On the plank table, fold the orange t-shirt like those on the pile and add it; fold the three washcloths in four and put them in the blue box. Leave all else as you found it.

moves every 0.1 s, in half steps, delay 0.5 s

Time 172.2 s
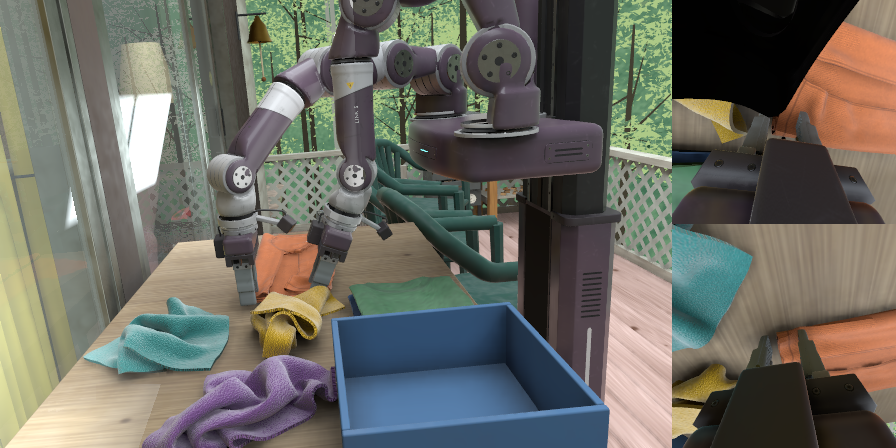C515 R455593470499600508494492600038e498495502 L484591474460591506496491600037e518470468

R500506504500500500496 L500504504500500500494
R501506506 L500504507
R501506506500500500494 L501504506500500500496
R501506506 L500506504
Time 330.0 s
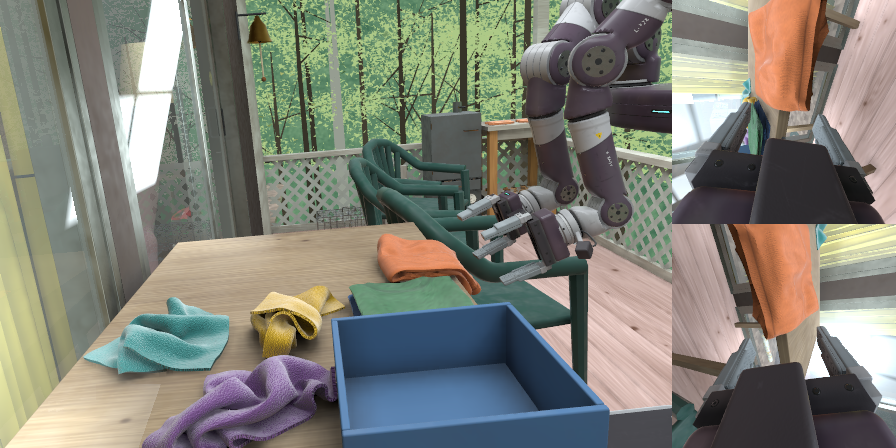C515 R568589525407534483467406493089e612500529 L571589489406533503533594498090e618500490

L503508501
hold
L500502500500500500500
hold
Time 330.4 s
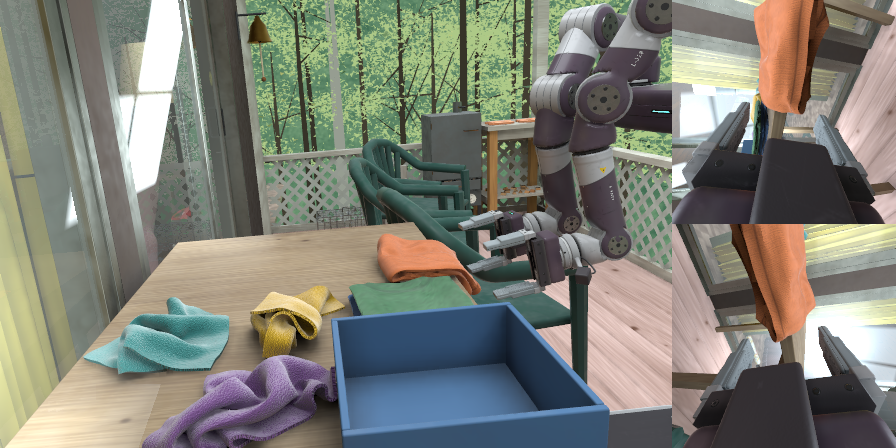C515 R567595525402516487484401497093e617516528 L570595489401516499516599500093e623516492

hold
hold
R491502501 L490504499
R481502500 L480508498
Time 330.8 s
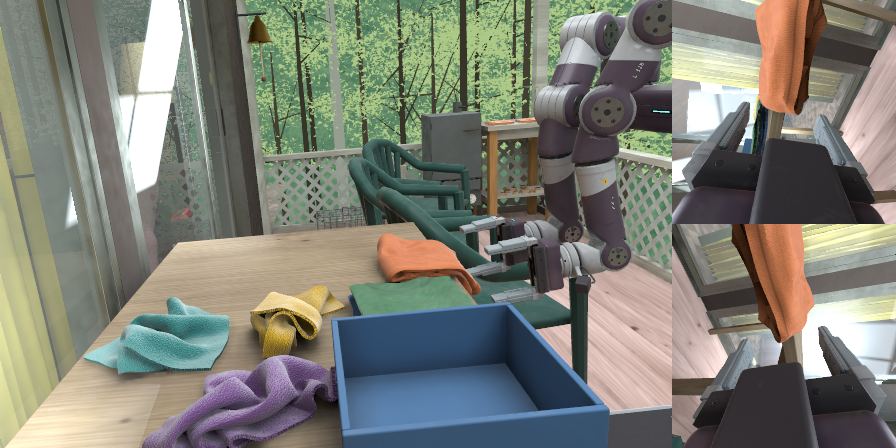C515 R567596525401512488488401498093e619521528 L570596489401512498512599500093e625522492

R476502499 L477510498
R476500499 L476508499
R477500498 L477504498
R480500498 L478502499
R478500499 L478502499
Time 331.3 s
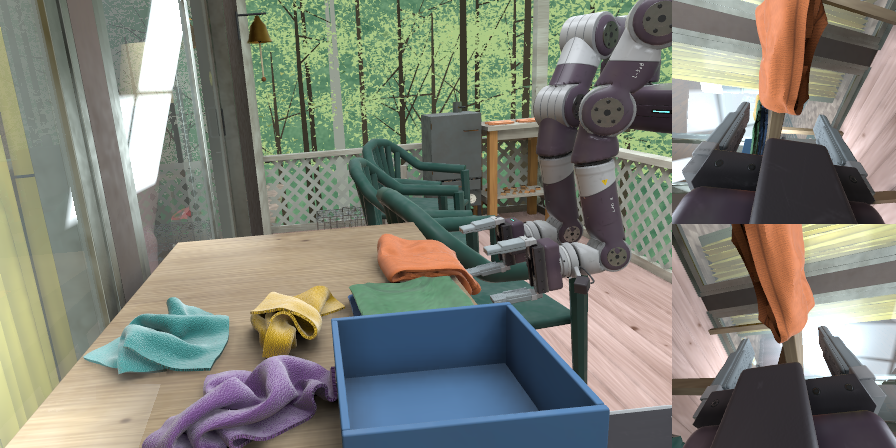C515 R566597525401512488488401498093e619521529 L569597489401512498512599500093e624522491

R477500498 L478502499
R477500498 L477500498500498500500
R480500498 L477500498
R478500499 L478500499
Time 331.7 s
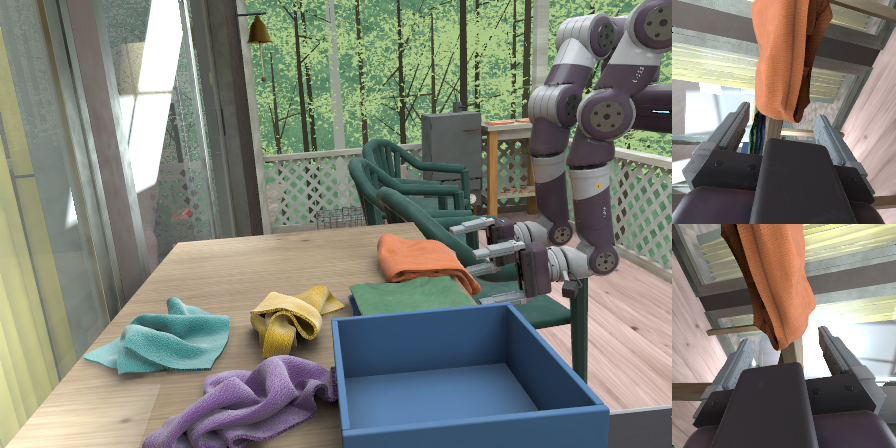C515 R561597524401512488488401498093e617521530 L563598489401512498512599500093e623523489

R480498498500500500491 L480500498500500500496
R490496499 L490498499
R497490499500500500488 L497490499500500500493
R503488501 L503488501
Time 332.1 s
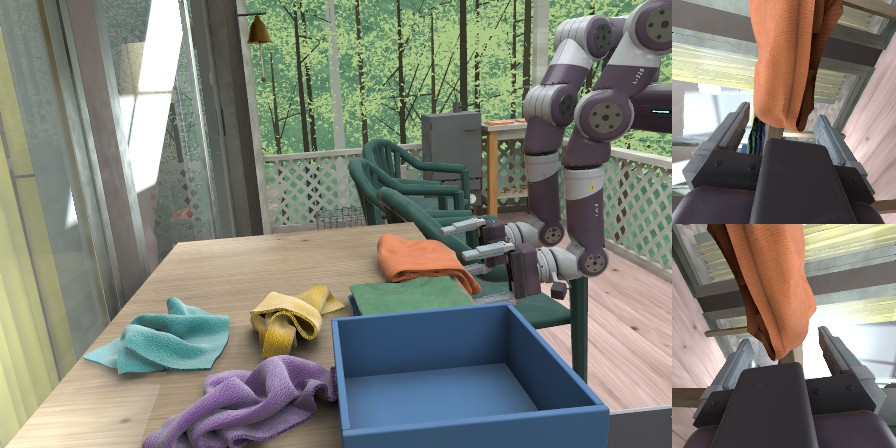C515 R555596524401512488488401498093e615521532 L558598488401512498512599500093e621524488

R504488500500500500495 L503488501500500500494
R507490500 L507490500
R507492500500500500495 L512490500500500500494
R507494500 L514490501
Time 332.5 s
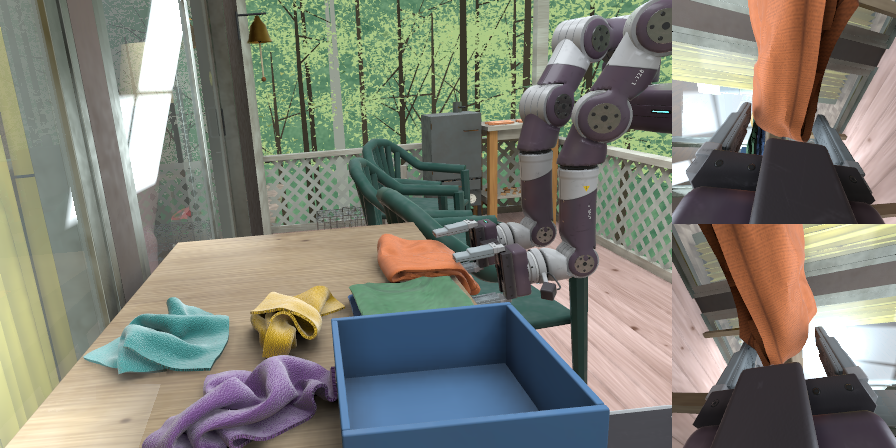C515 R551596524401512488488401498084e613520533 L554598488401512497512599500089e620523487

R510494501498500501496 L513490502500500500493
R510492501 L513492502
R508492502500500500493 L513490502500500500491
R503496501 L506492501
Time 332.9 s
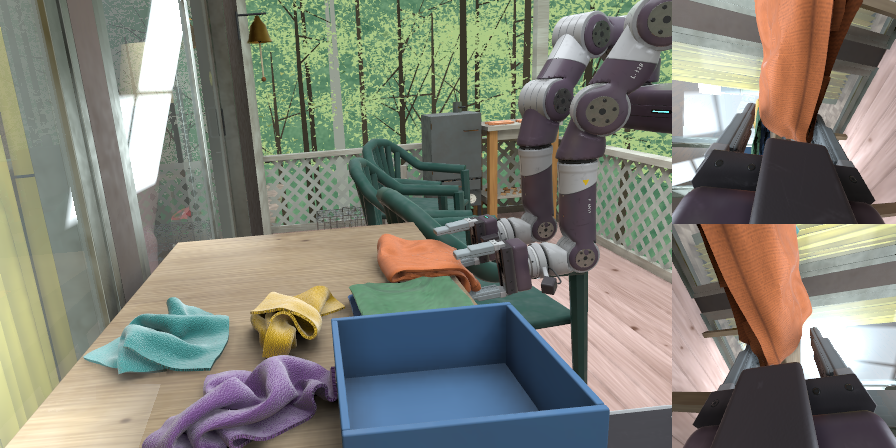C515 R552593524402512488488401498071e613518532 L554595488401512498512599500078e619520487

R500498500501500502494 L497492499501500502492
R497496499 L493492500
R496496500500500500493 L493492500500500500492
R496498500 L493494500
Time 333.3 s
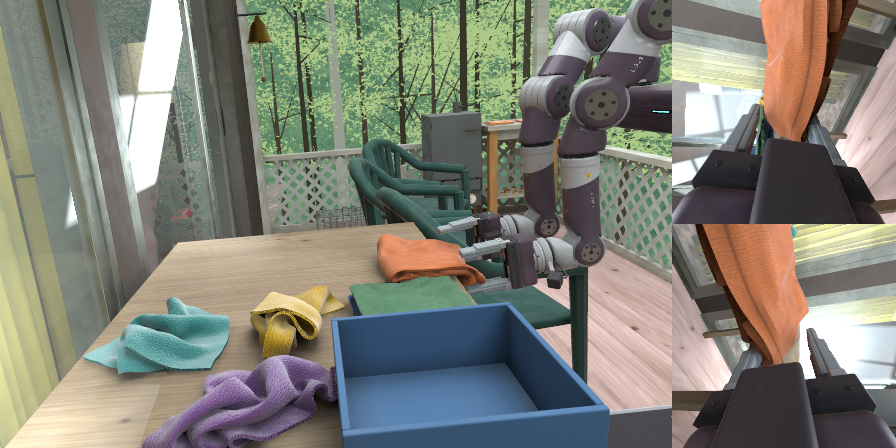C515 R554591524401512488488401499062e613516532 L557593488401512498512599500065e619518488

R494500499500500500494 L493498500500500500490
R494502499 L490500499500500500490
R494502499 L490500499500500500503
R497500499
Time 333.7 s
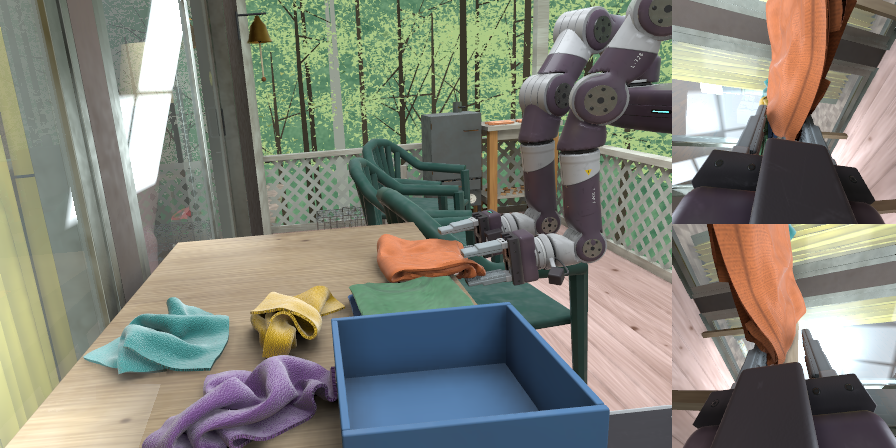C515 R554590524401512488488401498049e613515532 L557591488401512498512599501048e619516488

hold
hold
hold
hold
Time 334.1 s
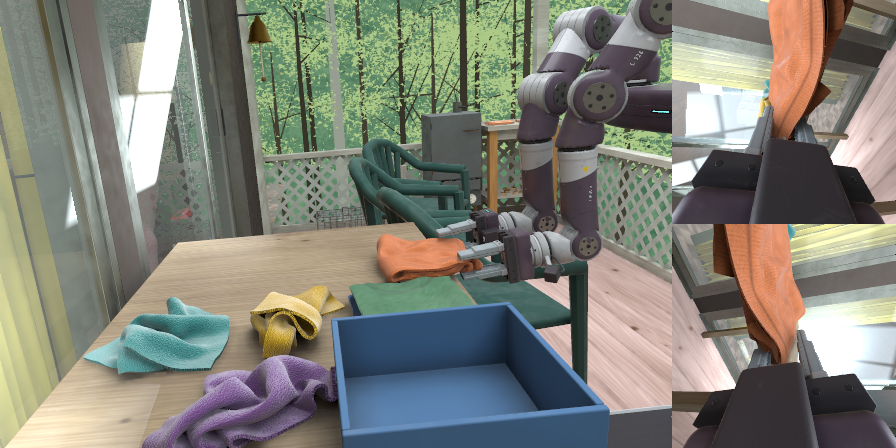C515 R552590524401512488488401498036e612515532 L555590488401512498512599500030e618515488

hold
R500502500500500500495 L510500501500500500503
R502504499500500500491 L517498501500500500504
R503506501 L520496502
R503506501500500500493 L522496501
L523498502
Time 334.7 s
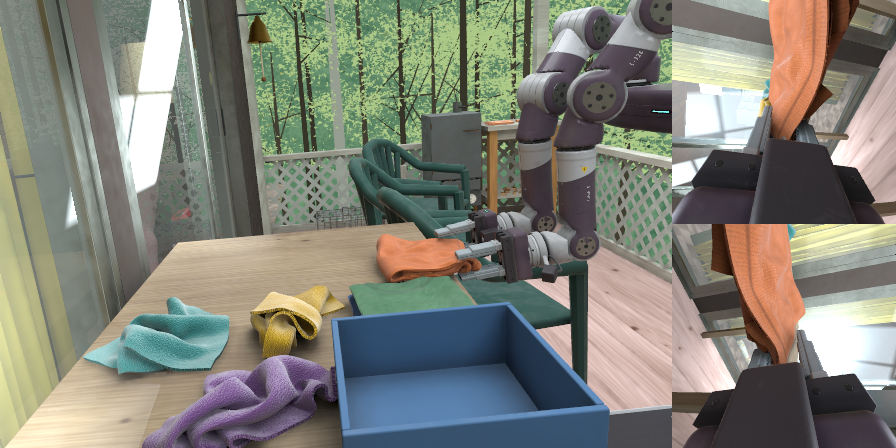C515 R552590524401512488488401498036e612515532 L554590488401512498512599500033e618515488

R503504501500500500497 L520496502499500503504
R503506501 L520498502
R502506499498498501493 L520498502
R502504499 L513498502499500503500
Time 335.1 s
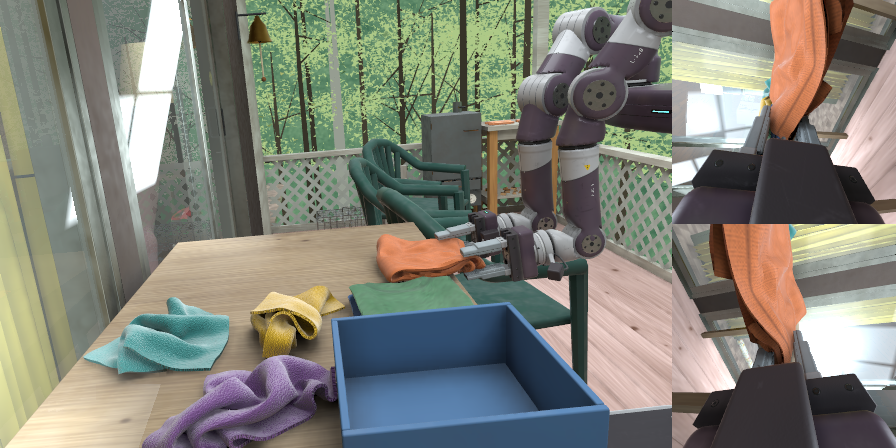C515 R552591524401512488488401498020e612515532 L557589488401513498513599501037e618514488

R501502502500500500496 L504498500500500507500
R501504502 L502500499501500509500
R502504499500500500495 L502500499501500509500
R502504499500500500495 L501500502500500507500
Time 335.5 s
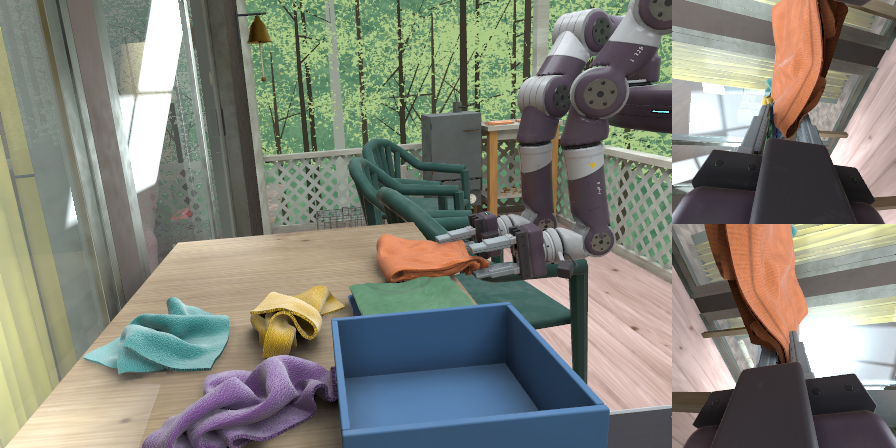C515 R552592524402512488488401498011e612516532 L562588489401512498512599500041e620514490

R502504499500500500495 L501498502500500507500
hold
hold
hold
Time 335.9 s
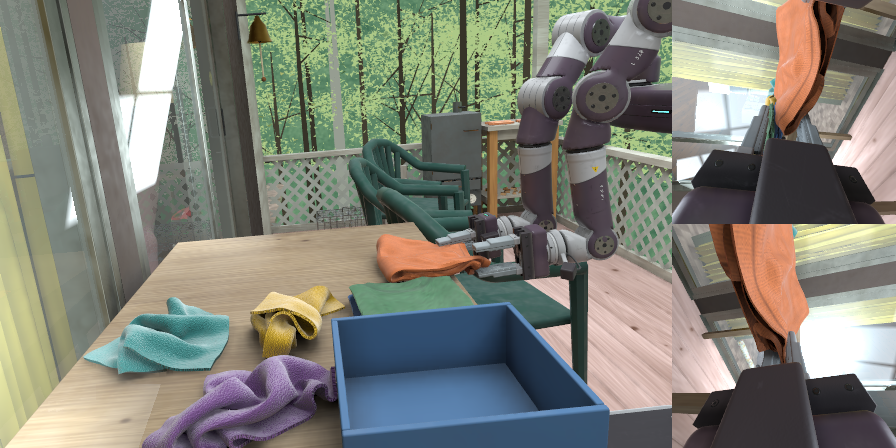C515 R552592524402512487488401499009e612517533 L563588489400507498507600500041e621515490

hold
hold
L499506498498502501504
L497508495
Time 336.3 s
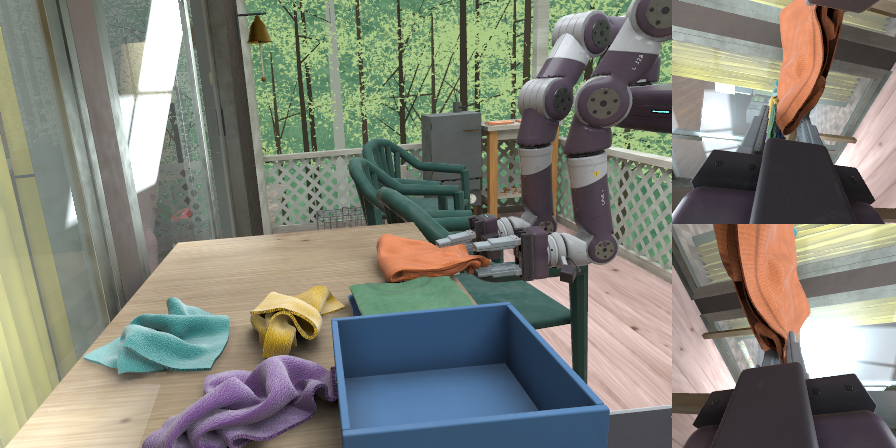C515 R552593523402512487488401499009e613517533 L563588489400504498504600500041e622518490

L492506495
L489504497
L487502498
L487502498
L487502498
L489502497500500500489
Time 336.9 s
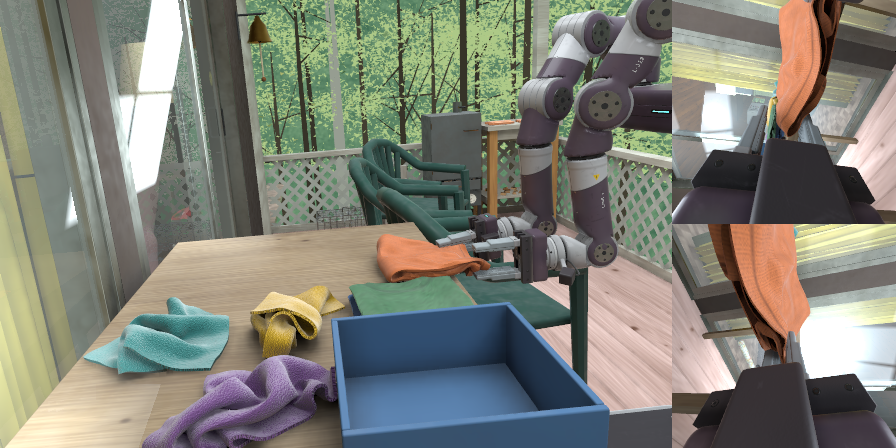C515 R552593523402512487488401499009e613517533 L562588488400503498503600500045e622519489

L494504499
L500506500501500497486
L501508502500500496500
L501508502500500496490
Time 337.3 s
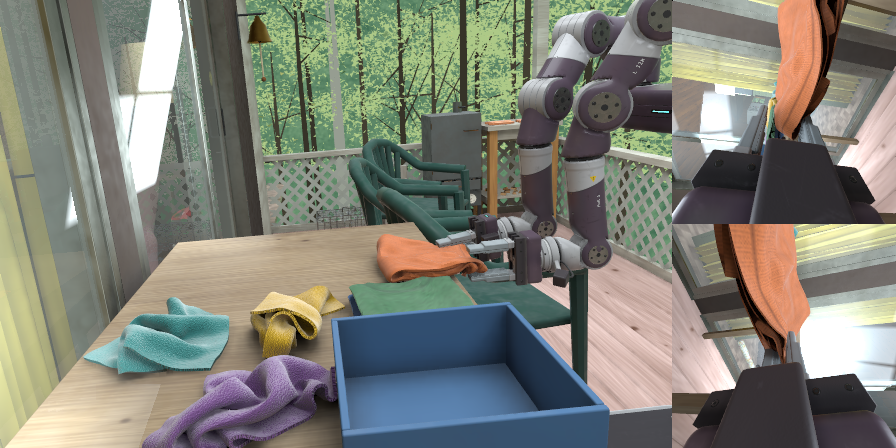C515 R552593523402512487488401499009e613517533 L559589488400503498503600499045e621519488

L502508499501500497490
L502506499501500497493
L502506499500500496493
L503508501
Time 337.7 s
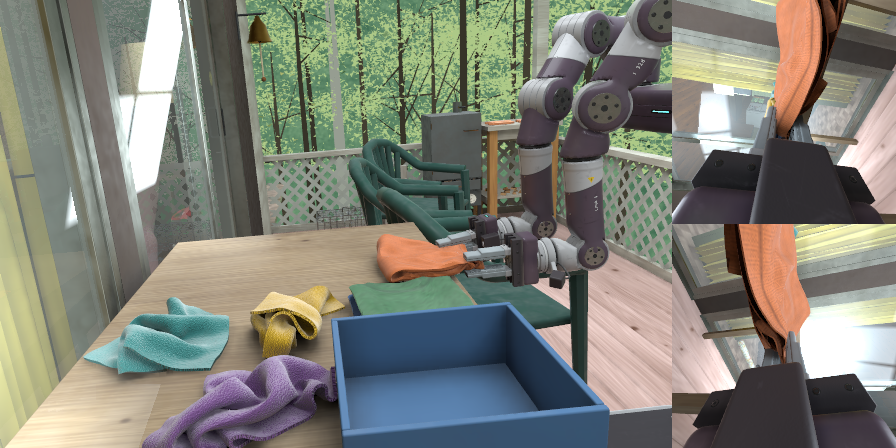C515 R552593523402512487488401499009e613517533 L557590488400504498504600500023e620519487

hold
L500502500
hold
hold
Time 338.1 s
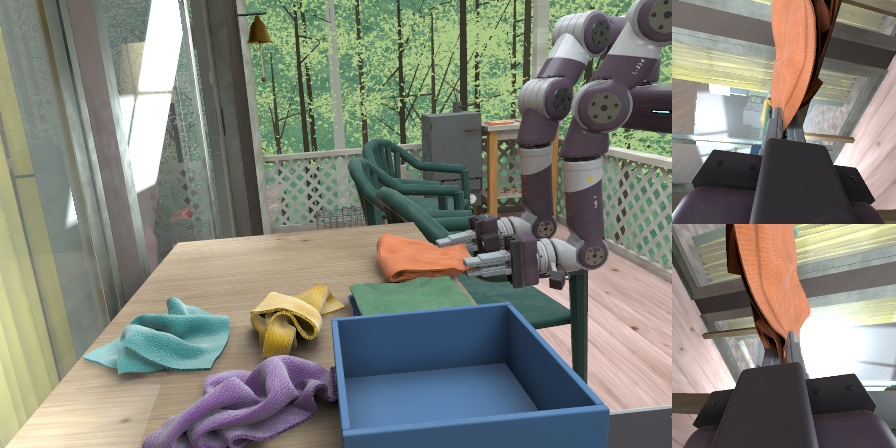C515 R552593523402512487488401499009e613517533 L557591488400507498507600500009e620519487

hold
R501492502497500495500 L500492500505500492500
R500482500495502489500 L498482501509500485500
R500478500494502487500 L498476501510498482500
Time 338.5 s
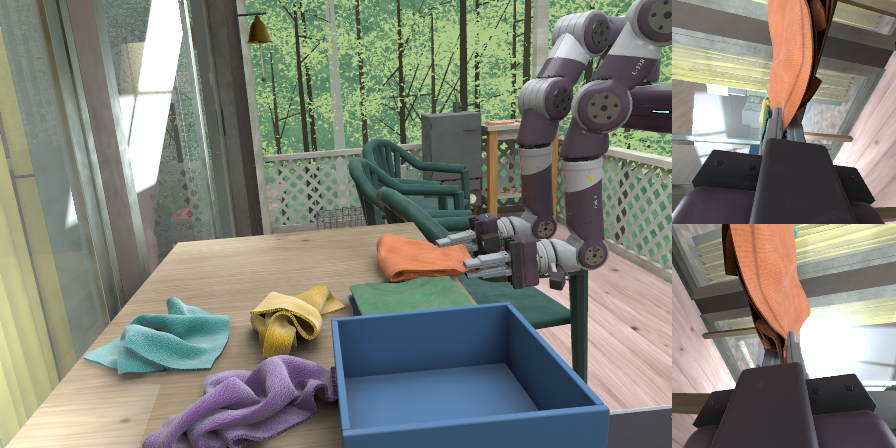C515 R552593523402512487488401499009e613517533 L557592488400508498508600500009e620519487

R500478500494500487500 L498476501508498483500
R498476501494498487500 L498476501507500484500
R498474501496498486500 L497472499505502485500
R498472501499498487500 L497470499503504486500
R500472500499496487500 L498472501503504486500
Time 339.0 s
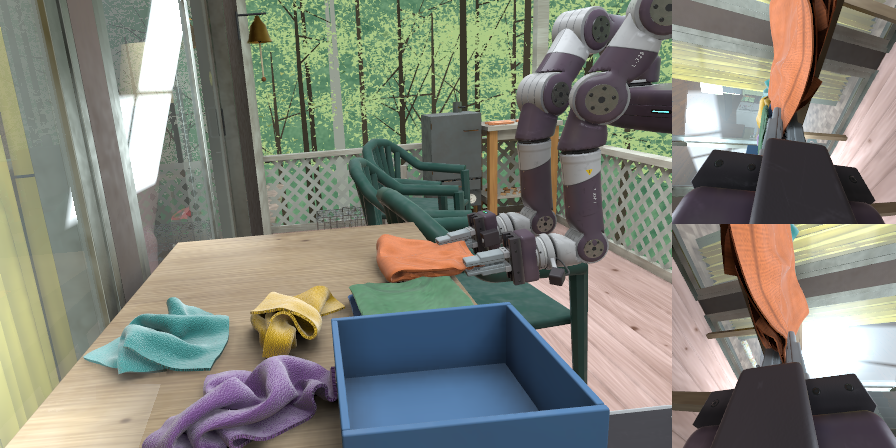C515 R552591524402516487484401500009e612513532 L557590488401513499513599503009e618514487

R499470498498496485500 L496468500505502485500
R497468499497498483500 L496466500504502483500
R498466501498498482500 L498466501504504483500
R500466500498496482500 L498466501504504483500
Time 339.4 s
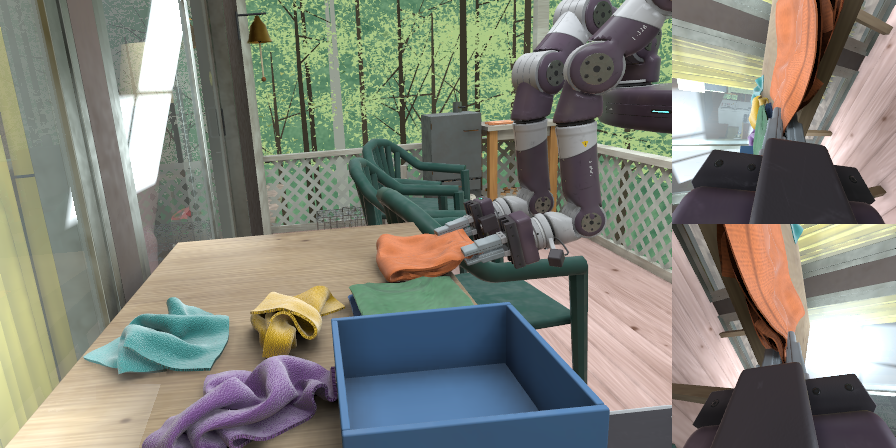C515 R551585524404525486474404504009e609502533 L557584488403525500525596508008e616501487

R500466500499496484500 L497464499504502483500
R500468500499498484500 L499466498504502483500
R502468499498498482500 L500466500504502483500
R502466499498498482500 L500466500504502483500
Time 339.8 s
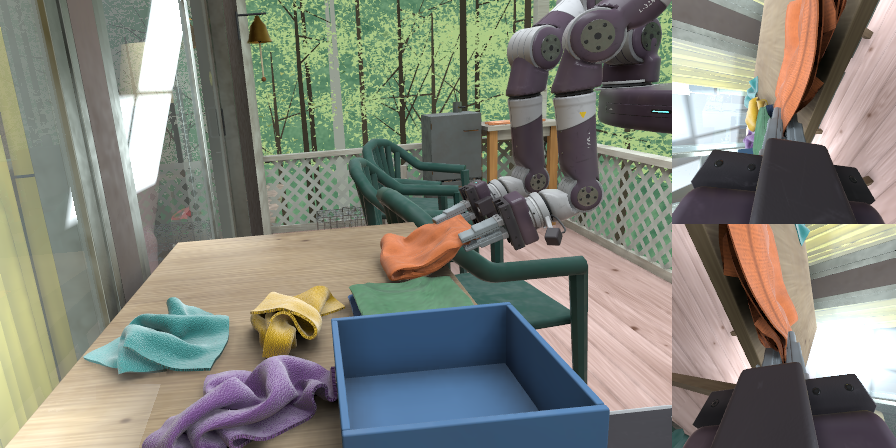C515 R551579523408536483463407505009e607489534 L556577488407536503536593510008e614488485

R503466501499498484500 L503464501502502485500
R506466501499498484500 L506466501501502483500
R506466501499498484500 L504466502503504482500
R507466500501498483500 L503466501504502483500
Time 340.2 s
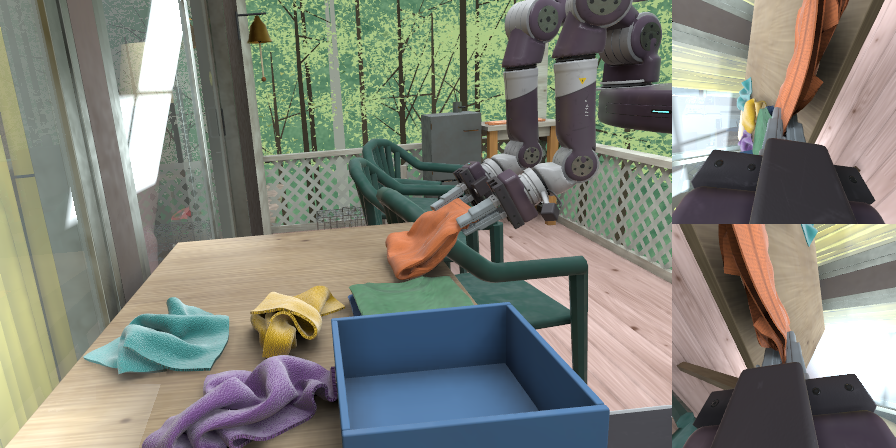C515 R550571524414547481452412504009e607476537 L555569488412547506548587511008e614474482

R509470499501498483500 L504468500502502485500
R509472499499498484500 L509470499501502486500
R510472501499498484500 L510470501501502486500
R510472501501498486500 L508472502502502485500
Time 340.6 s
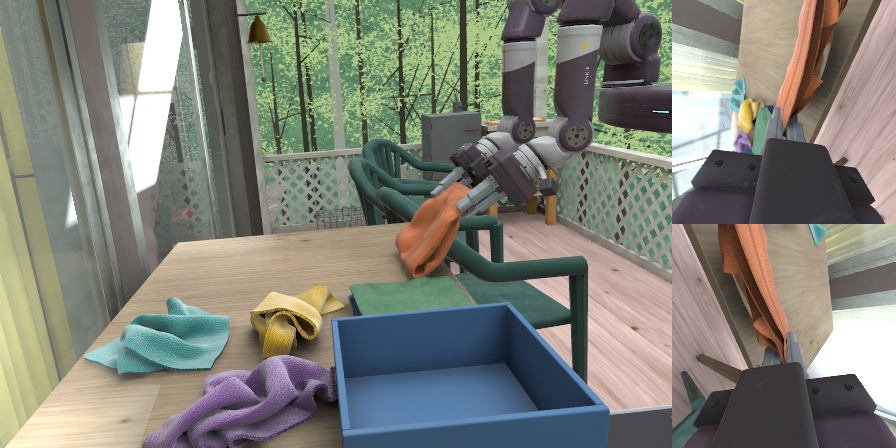C515 R551564524420557480441419504009e609463540 L556562488419558508558580512008e617461480

R512474500503498486500 L508474502501500486500
R512476500503500486500 L510474501499500487500
R513476502503500486500 L513476502499500487500
R513478502503500486500 L510476501499500487500
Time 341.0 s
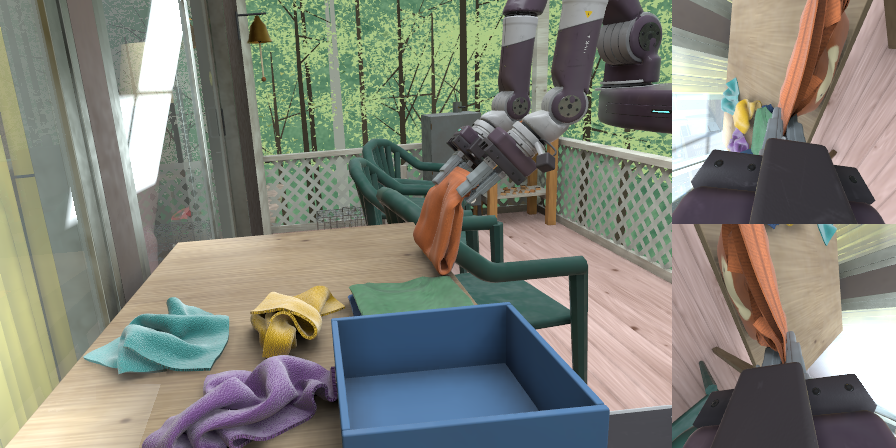C515 R552557523428566479432427503009e612452542 L557554488426567511567573512008e621451478

R507486500 L507486500
hold
R502502499
hold
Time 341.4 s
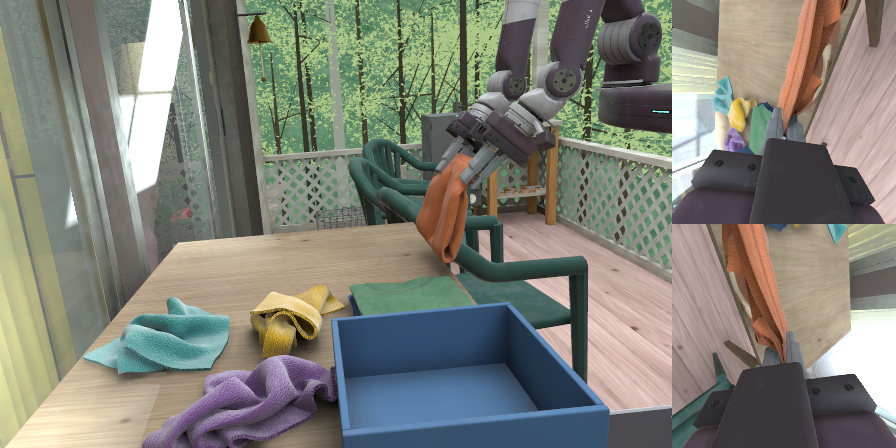C515 R555551524436574479425434501009e616444544 L559548488434574511575565512008e625443477

hold
R507494500502498492500 L507492503499500494500
R512486500503498486500 L511482503498502489500
R513480502503500486500 L514478503499502487500
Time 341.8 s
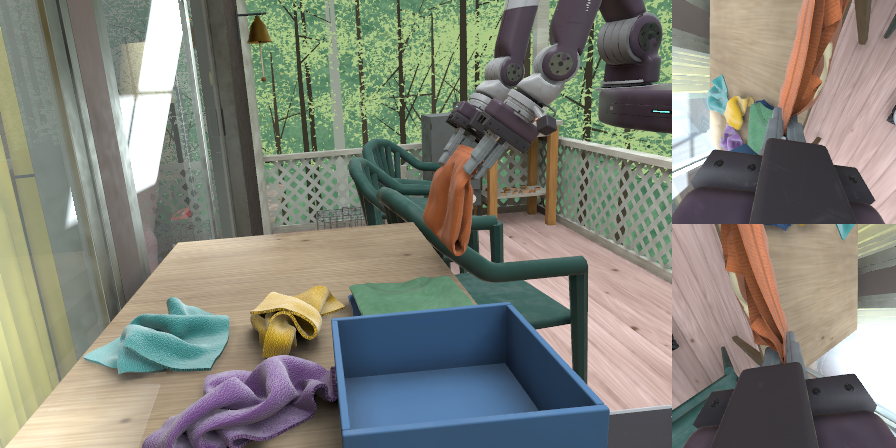C515 R556547524440578480421439500009e619440545 L560545488438578511579561511008e627439476

R514480501503500486500 L514480501498500485500
R514482501503498486500 L513482502498500485500
R514484501505500485500 L511482503499500487500
R513482502506500487500 L511482503499500487500
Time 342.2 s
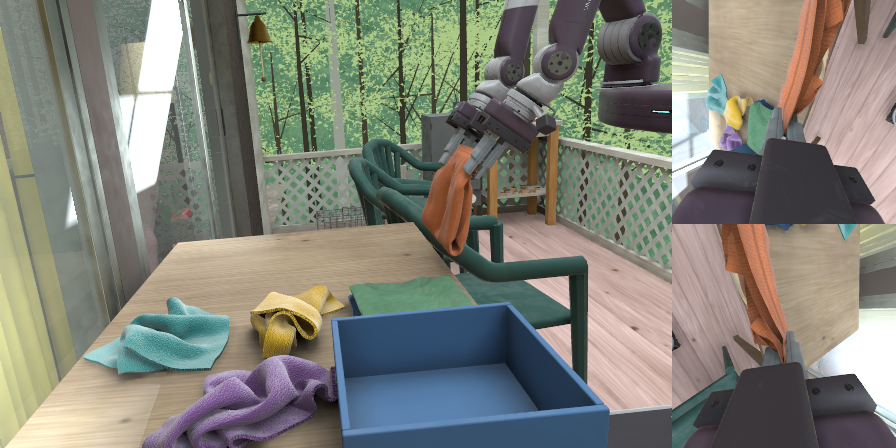C515 R556547524442579480420441499009e619439545 L560544488440579510580559511008e628438476

R514484501506500487500 L513484502498500485500
R514486501506500487500 L514486501498500485500
R514490501503500486500 L513490502499500487500
R515490498503500486500 L513490502499502487500
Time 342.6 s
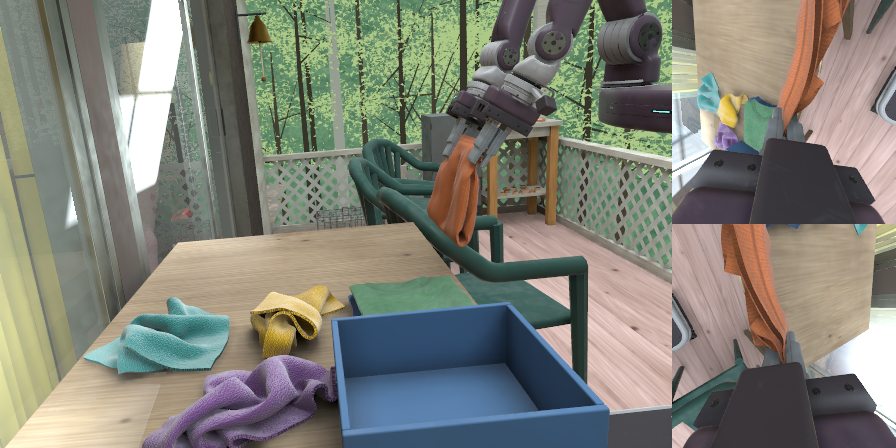C515 R559543524450585482414449497009e622434546 L563540488448585510585551510008e631433476

R516490499503500486500 L513490502498500485500
R514490501503500486500 L513490502496500486500
R514492501505500485500 L513492502496500486500
R513494502505498485500 L513492502499500487500
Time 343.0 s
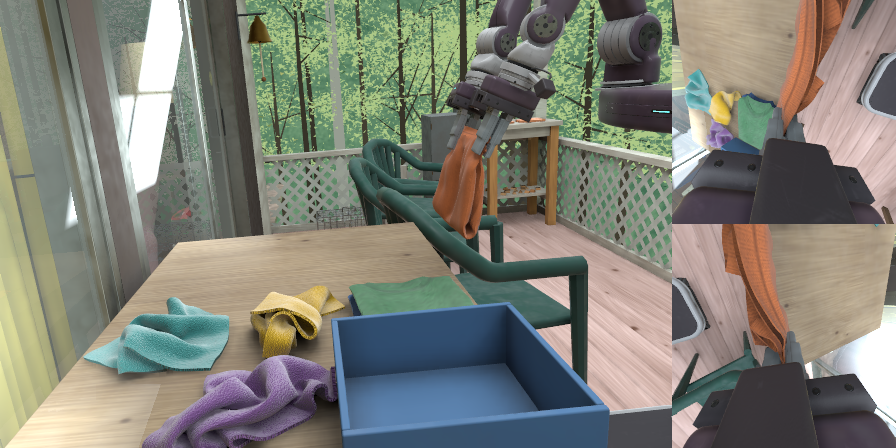C515 R562539524459590486410458496009e625431546 L565536488457590508590542509008e633430476

R513494502503500486500 L513494502499500487500
R514494501504500488500 L512496500498500485500
R514496501506500487500 L513496502498500485500
R514498501505500485500 L514498501498500485500
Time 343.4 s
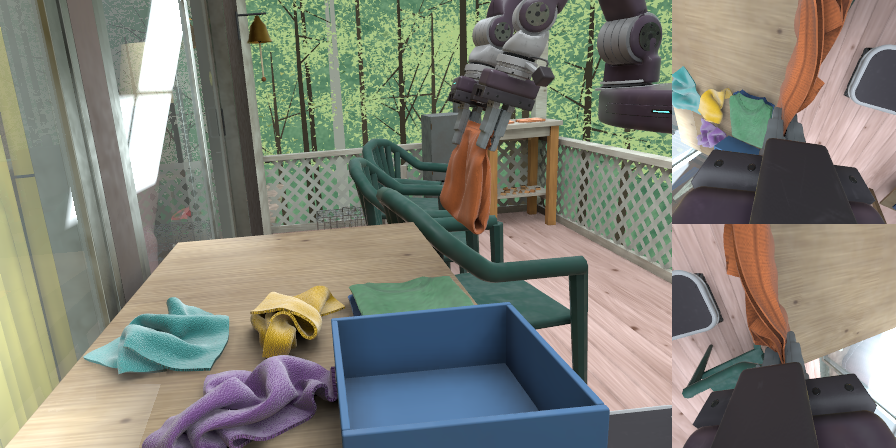C515 R565536524468594488406467495009e626429546 L568533489467594506594533508008e633428476

R514498501503500486500 L512498500497500488500
R513498502504500488500 L510500501497500488500
R512500500504500488500 L511500503497500488500
R510502501504500488500 L510500501498500489500
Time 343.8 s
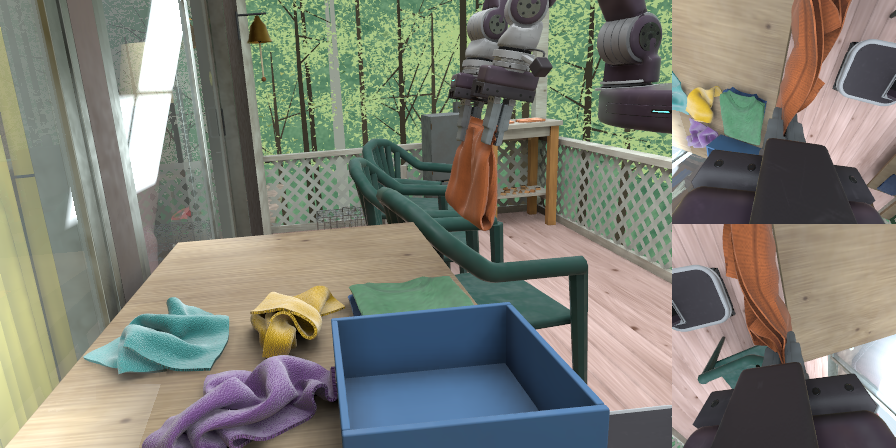C515 R567535525477597491403477494009e626428546 L570532489476597505597523508008e633428477

R510502501504500488500 L510502501498500489500
R512502500506500487500 L510502501498500485500
R512500500505500485500 L510500501497500483500
R508502502503500489500 L507502500498500489500
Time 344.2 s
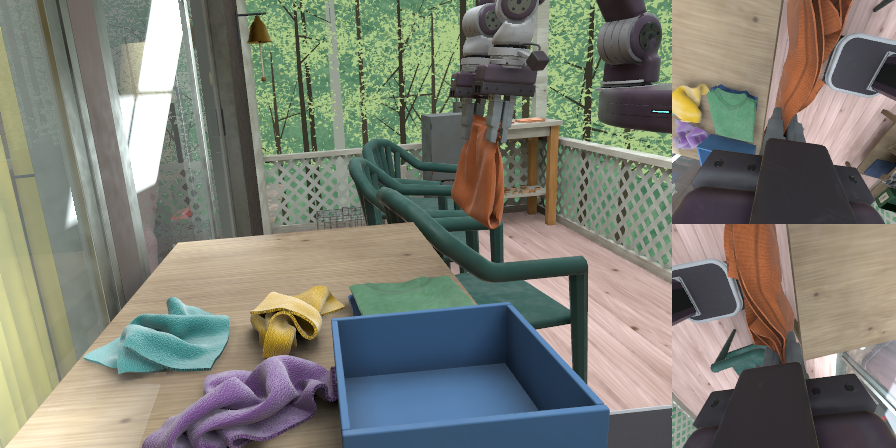C515 R570534525487599495401486493009e625429545 L573531489486599503599514507008e631429477

hold
hold
hold
hold
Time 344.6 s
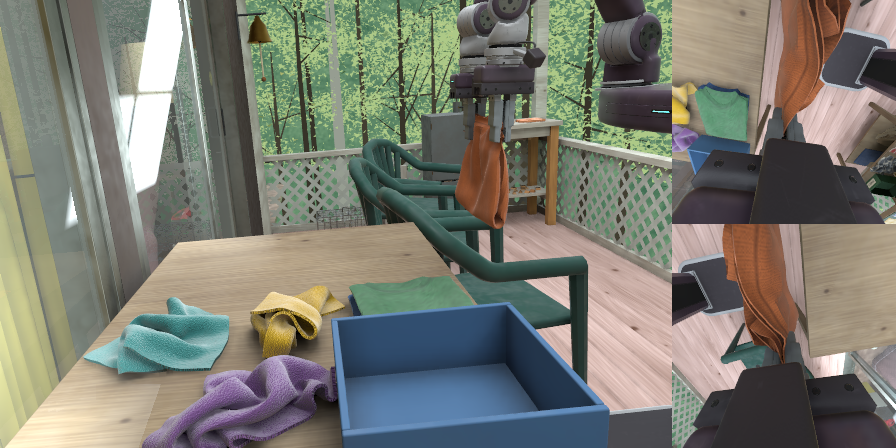C515 R572534525496600499400496493009e623430544 L575531489495600501600505507008e629430478

hold
hold
hold
hold
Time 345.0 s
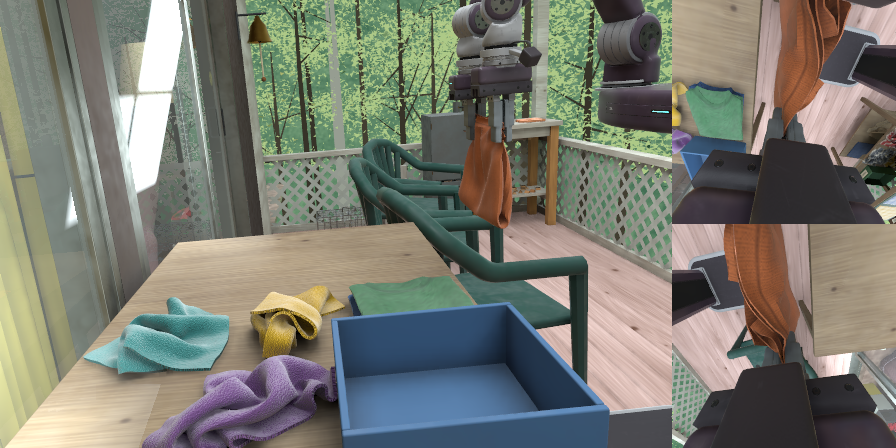C515 R573534525500600500400500493009e622431544 L575531489500600500600500507008e628431478

hold
hold
hold
hold
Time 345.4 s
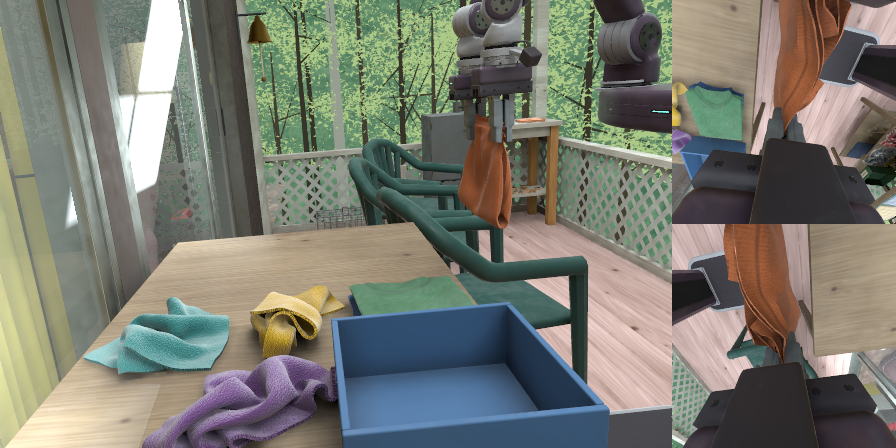C515 R573534525500600500400500493009e622431544 L575531489500600500600500507008e628431478

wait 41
B501502499
B504508495
B509516489
B515524483
B519531478
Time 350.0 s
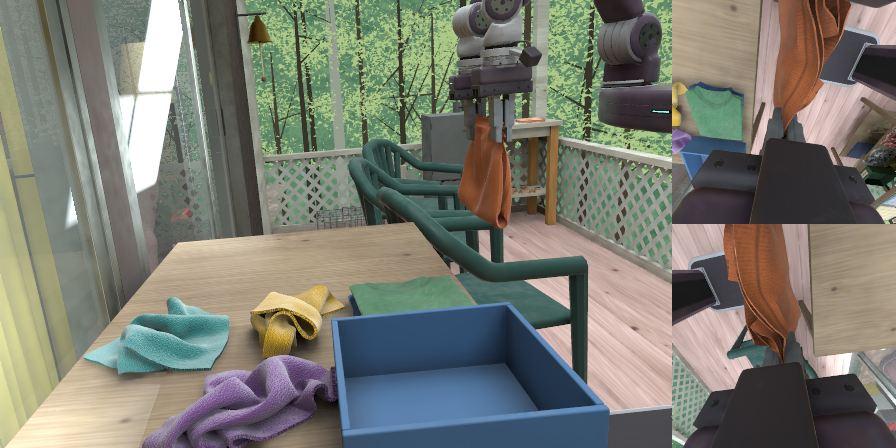C515 R573534525500600500400500493009e622431544 L575531489500600500600500507008e628431478

B523538473
B527544469
B530550465
B533553463
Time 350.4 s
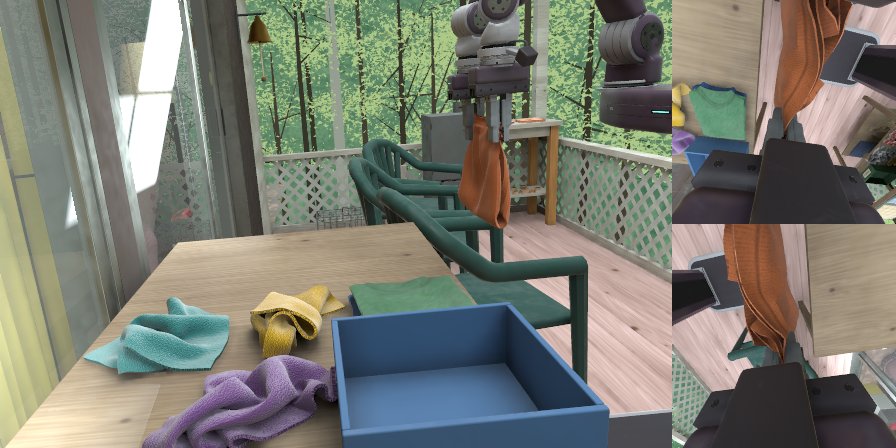C515 R571534523500600499400500495009e620431541 L573531487500600500600500505008e626431476

B535556461
B536558459
B536558458
B536557459
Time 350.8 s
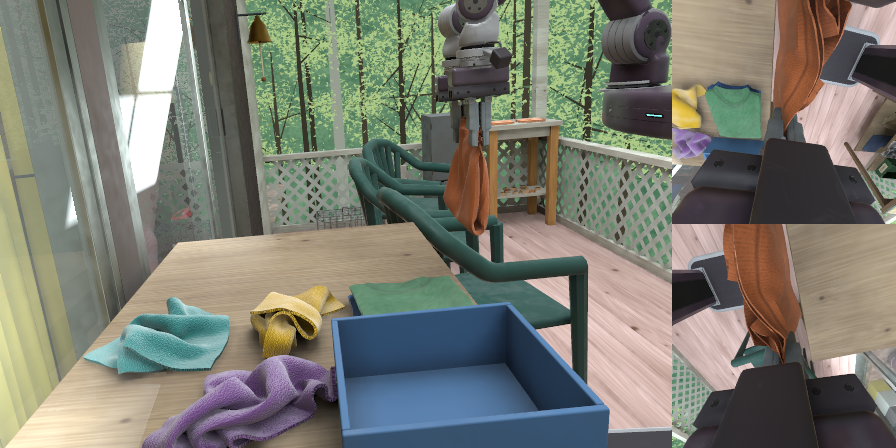C515 R562534515500600500400500503009e614431530 L561531479500600500600500496008e614431464

R503500501 B535556461
B532553464
B529548466
B526543469
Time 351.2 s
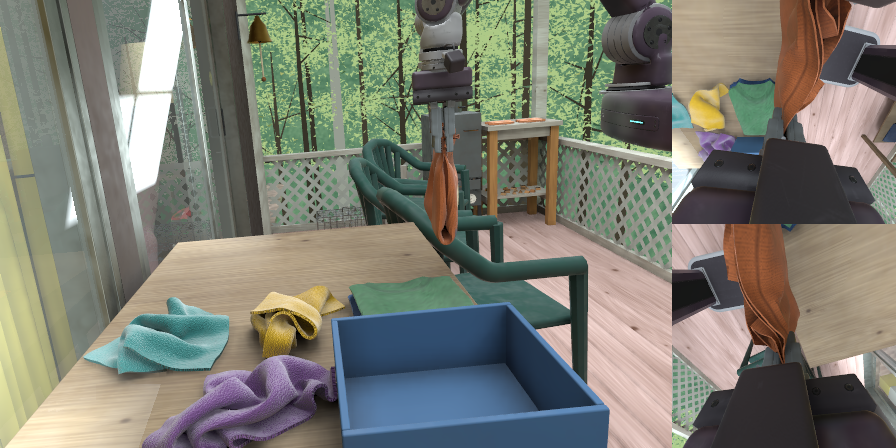C515 R548534505500600500401500515009e602431514 L543531470500600500599500484008e594431449

B523537474
B519531479
B513523484
B508515490
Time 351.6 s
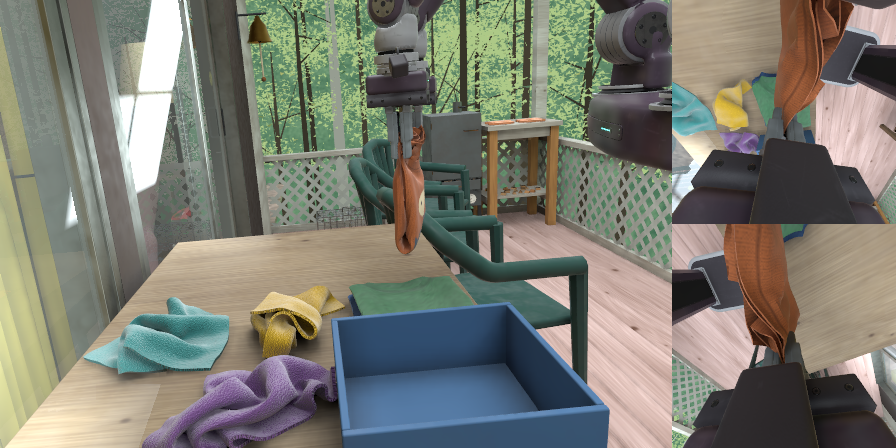C515 R534534497500600500404501527009e588431500 L524531462500600500596500473008e573431435

B504506496
hold
hold
hold
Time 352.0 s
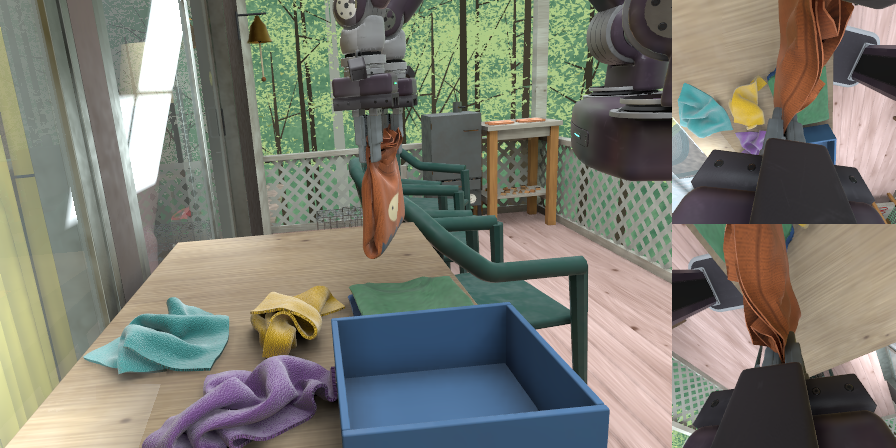C515 R524534493501600500406501534009e578431491 L512531459500600500594500466008e557431428

hold
hold
hold
hold
